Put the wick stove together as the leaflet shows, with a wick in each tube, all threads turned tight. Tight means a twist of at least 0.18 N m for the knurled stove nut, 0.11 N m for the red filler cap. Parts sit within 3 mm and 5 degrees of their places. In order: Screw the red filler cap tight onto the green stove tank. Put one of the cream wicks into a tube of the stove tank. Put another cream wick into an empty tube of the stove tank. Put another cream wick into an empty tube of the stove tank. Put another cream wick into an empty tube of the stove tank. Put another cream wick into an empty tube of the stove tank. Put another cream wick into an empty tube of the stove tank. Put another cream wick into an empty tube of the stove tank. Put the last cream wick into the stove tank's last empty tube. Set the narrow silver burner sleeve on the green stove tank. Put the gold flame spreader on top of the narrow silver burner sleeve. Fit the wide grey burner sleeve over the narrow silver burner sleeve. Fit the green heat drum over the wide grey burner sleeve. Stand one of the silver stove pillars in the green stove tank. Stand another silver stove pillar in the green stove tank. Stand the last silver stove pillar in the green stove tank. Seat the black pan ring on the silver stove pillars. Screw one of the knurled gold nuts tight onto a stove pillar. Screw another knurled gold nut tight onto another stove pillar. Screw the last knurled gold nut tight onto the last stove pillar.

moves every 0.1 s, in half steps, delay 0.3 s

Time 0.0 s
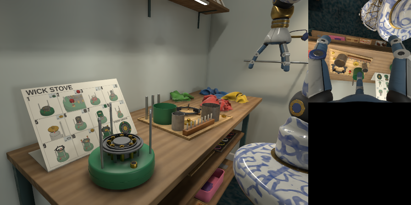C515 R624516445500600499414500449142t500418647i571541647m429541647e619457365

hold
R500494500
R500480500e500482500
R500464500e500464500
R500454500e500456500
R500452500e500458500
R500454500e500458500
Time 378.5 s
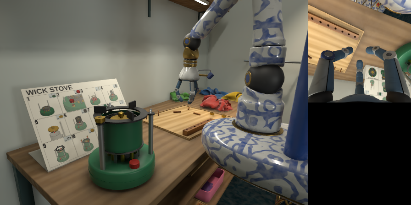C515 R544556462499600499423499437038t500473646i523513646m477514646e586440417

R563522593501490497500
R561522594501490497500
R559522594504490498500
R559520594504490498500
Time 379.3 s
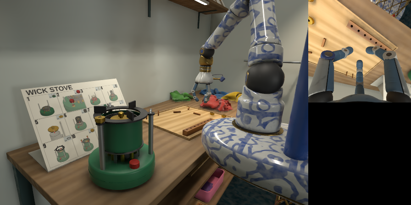C515 R571565501500600499434499425038t500473646i523513646m477514646e600451446

R557532593502490499500
R554540592502490499500
R551548589504490498500
R544558579504490498500
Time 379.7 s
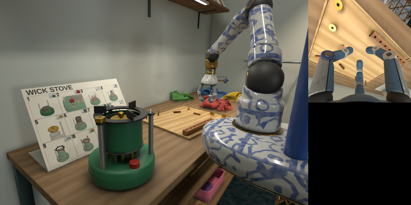C515 R584571521500600499440499420038t500473646i523513646m477514646e607462460

R536566565502490499500
R523564544502492499500e514562538
R510552524504496498500e508542525
R503532507504498498500
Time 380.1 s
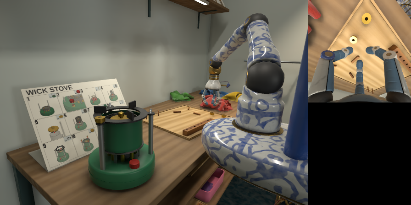C515 R594583538500600498447498415038t500473646i523513646m477514646e612477472

R499514503
hold
R498500501
hold
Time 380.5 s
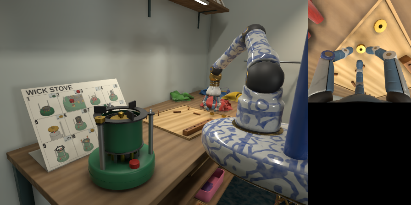C515 R596591541500600500449500414038t500473646i523513646m477514646e613483475

hold
R501514497500498500500t500503500i498499500m503498500
R504528494t500504500i496498500m504498500
R503530492t500504500m504498500
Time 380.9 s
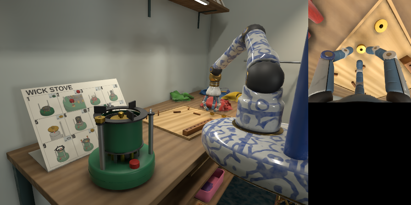C515 R596591541500600500449500414038t500473646i523513646m477514646e613483475

R502522495t500504500i496498500m504498500
R501512497t500504500i496498500m504497500
Rt500504500m504497500
Rt500502500i496498500m504497500
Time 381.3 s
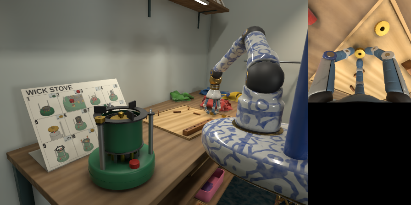C515 R596596540500600500449500414029t500477646i519511646m481511647e614486476

Ri499500500m501500500
Rt500504498i495497497m505497497
R500498500t500508497i491494495m510495495
R500488500500498500500t500510495i488493493m513493493
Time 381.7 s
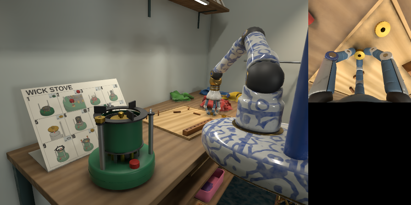C515 R597597539500600500449500414024t500479647i517510647m483510647e614486476

R497476497i489493495
R485466485500494500500t500509496i489493495
R470460469500488500500
R451458451500484500500m511493494
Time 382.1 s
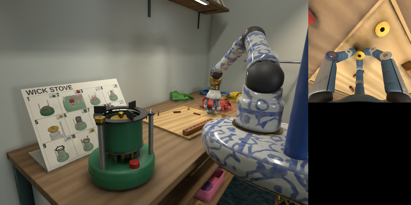C515 R596594539500600500450500413022t500481646i516510646m484509646e614484475

R437458438500480500500
R428460433500478500500
R427462429497476499500
R426464427497476499500
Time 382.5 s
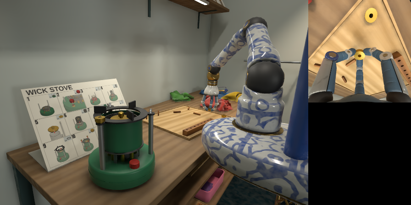C515 R587586530500600501461501408022t500481646i516510646m484509646e610473469

R426466427498478501500
R426468427498478501500
R424468428498476501500
R424468428498476501500
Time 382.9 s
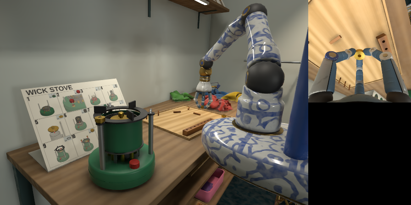C515 R571578514501600501477501403021t500481646i516510646m484509646e604462461

R425470425498478501500
R425470425498478501500
R423470426498476501500
R423470426498476501500
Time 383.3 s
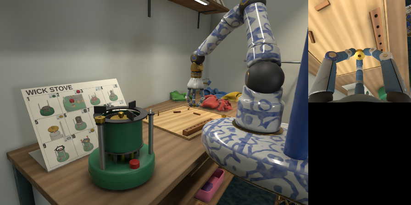C515 R554571499500600501494501400021t500481646i516510646m484509646e597455454

R426472427498478501500
R426472427498478501500
R425470425498478501500e476494484
R426470427498478501500
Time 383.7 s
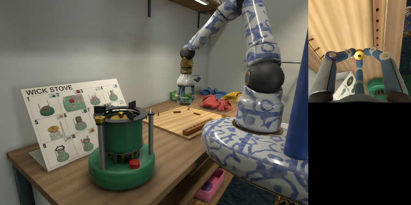C515 R538565483500600501511501401021t500481646i516510646m484509646e590450447

R426472427498476501500
R423472426498476501500i490492494m512495494
R425472425498478501500
R426472427498478501500
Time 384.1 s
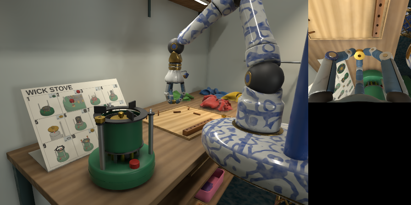C515 R522558467500600501528501404021t500481646i516510646m484509646e584449443

R426472427498478501500
R426474427498478501500
R426474427498478501500m510494495
R426474427500476500500
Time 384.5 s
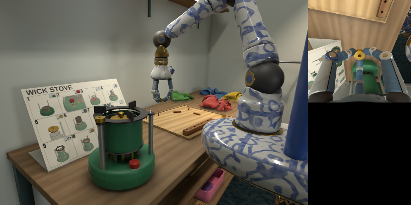C515 R505552451500600500544500410021t500481646i517509646m485509646e575450442

R426474427500476500500
R425474425499478503500
R426476427499478503500
R428478426498478501500
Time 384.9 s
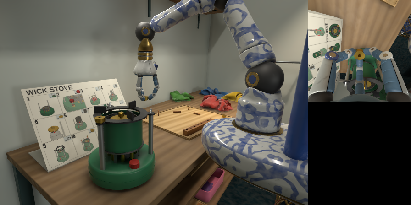C515 R489547435501600501559500419022t500481646i517509646m485509646e563453442

R428478426500478500500i489494495m510493495
R429482430501480502500
R438488440499482503500
R456498458499486503500
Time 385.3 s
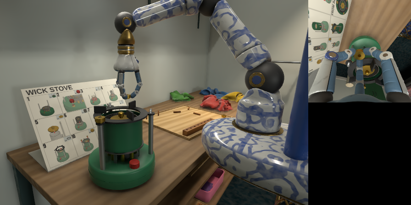C515 R472542419501600500572499430022t500481646i517509646m485509646e548460439

R474506474499492503500
R488506488
R497502497500498500500
hold
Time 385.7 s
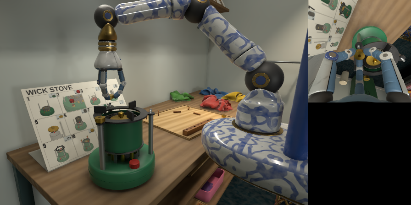C515 R462541409501600500579500438022t500481646i516510646m484509646e538465434

R500500500501500502500
hold
hold
R501498502
